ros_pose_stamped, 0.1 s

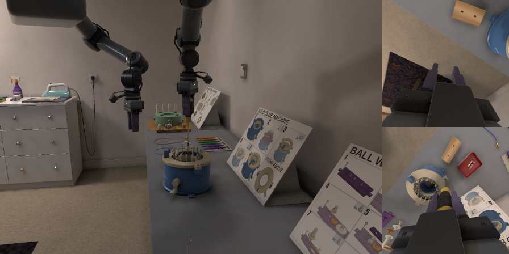R 484 45 273, 0 1 -100, 79 62 0, 30. L 310 215 189, 0 0 -100, 0 -100 0, 36. Base. Camera -71 -932 473, 49 84 -23, 87 -50 1
right_pose: {position: {x: 0.4841, y: 0.0450, z: 0.2726}, orientation: {x: -0.437, y: -0.899, z: -0.002, w: 0.003}}
right_gripper: {position: 0.0301}
left_pose: {position: {x: 0.3100, y: 0.2151, z: 0.1894}, orientation: {x: 1.000, y: -0.001, z: -0.001, w: 0.001}}
left_gripper: {position: 0.0361}
base: {forward: 0.0000, left: 0.0000, turn_left: 0.000}

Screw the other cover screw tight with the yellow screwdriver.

right_pose: {position: {x: 0.4825, y: 0.0441, z: 0.2731}, orientation: {x: -0.215, y: -0.977, z: -0.004, w: 0.000}}
right_gripper: {position: 0.0000}
